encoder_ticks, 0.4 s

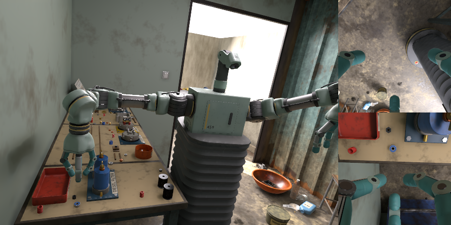R joints 77 87 -69 93 -131 121 72, 368 -584 151, 0 1 -100, 30 95 1, 30, tips 0 -23 146, 20 12 146, -20 12 147. L joints 123 37 -101 89 -108 125 -82, 495 215 343, 0 0 -100, 0 -100 0, 100, tips 0 62 147, 49 -28 147, -49 -28 147. Torso joints 388. Base. Camera 1013 -432 550, -95 18 -24, 15 98 13
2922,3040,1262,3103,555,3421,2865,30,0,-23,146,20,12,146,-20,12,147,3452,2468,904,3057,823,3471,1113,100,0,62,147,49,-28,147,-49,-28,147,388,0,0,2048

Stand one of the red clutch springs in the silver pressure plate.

2860,3006,1247,2819,601,3293,2746,30,0,-23,146,20,12,146,-20,12,147,3452,2468,904,3057,823,3471,1112,68,0,49,147,32,-18,147,-32,-18,147,388,0,0,2048
